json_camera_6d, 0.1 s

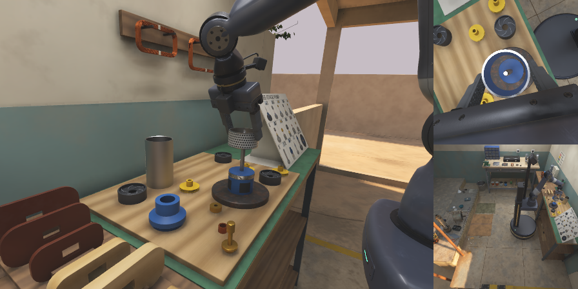R 65 -31 542, 27 79 55, 75 19 -64, 73. Base. Camera 281, 4 -97 -25
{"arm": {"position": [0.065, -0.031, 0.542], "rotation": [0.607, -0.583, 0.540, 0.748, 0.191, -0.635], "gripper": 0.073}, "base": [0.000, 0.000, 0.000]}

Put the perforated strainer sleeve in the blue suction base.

{"arm": {"position": [0.064, -0.001, 0.550], "rotation": [0.608, -0.581, 0.541, 0.749, 0.193, -0.634], "gripper": 0.063}, "base": [0.000, 0.000, 0.000]}
